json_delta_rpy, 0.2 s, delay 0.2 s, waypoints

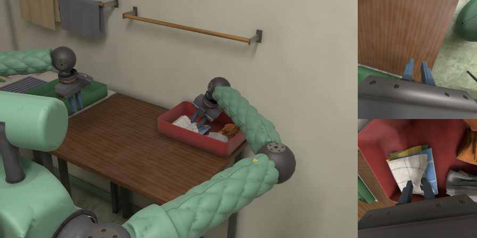R 933 54 61, 0 46 -89, 0 -89 -46, 25. L 588 380 182, 17 0 -98, -98 0 -17, 20. Camera -357 -710 903, 73 48 -48, 56 -83 2

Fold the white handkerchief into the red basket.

{"right": {"position": {"x": -3.0, "y": -19.9, "z": 7.3}, "rotation": {"roll": -3.8, "pitch": -0.2, "yaw": 0.0}}, "left": {"position": {"x": -0.4, "y": -0.1, "z": -0.3}}}
